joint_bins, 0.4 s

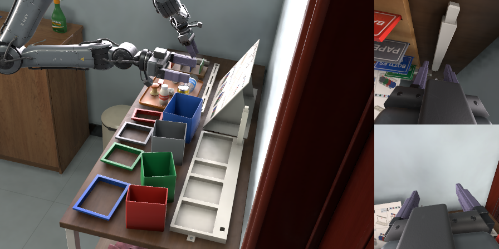R joints -33 19 -12 134 21 -12 6, 438 -246 1195, 100 0 -4, 0 -100 0, 94. L joints 35 4 107 69 19 -72 53, 309 603 831, 50 -3 -86, 5 100 0, 41. Torso joints 628. Base. Camera 629 -1334 1797, -13 80 -59, 97 22 9

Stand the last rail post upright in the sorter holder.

128 128 128 128 128 128 128 255 125 137 138 103 120 145 127 112 128 128 128 128
